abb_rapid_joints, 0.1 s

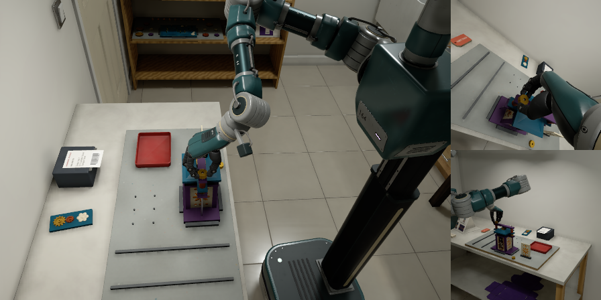R joints 105 30 -116 118 54 -74 107, 511 -24 235, 0 1 -100, 99 -14 0, 18, tips 17 30 124, 24 63 125, 5 63 125, -9 40 60, -21 40 54. Torso joints 785. Base. Camera 609 552 916, -18 -68 -71, -98 20 6
MoveAbsJ [104.6,29.5,-116.4,118.0,53.9,-73.7,106.6], vmax, fine, tool0;
g_MoveTo 17.8;
Set_thumb [17.3,30.0,124.2];
Set_index [23.6,62.6,124.7];
Set_middle [5.5,63.1,124.7];
Set_ring [-9.5,40.2,60.0];
Set_little [-21.2,39.6,54.3];
Set_torso [784.9];
Set_base [0.0,0.0,0.0];

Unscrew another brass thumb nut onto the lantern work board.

MoveAbsJ [107.7,37.6,-120.9,119.1,52.8,-50.1,77.3], vmax, fine, tool0;
g_MoveTo 3.3;
Set_thumb [14.3,46.0,119.2];
Set_index [22.5,56.2,122.7];
Set_middle [5.5,55.4,121.8];
Set_ring [-9.5,41.2,57.0];
Set_little [-21.2,40.6,52.3];
Set_torso [783.2];
Set_base [0.0,-0.1,0.0];
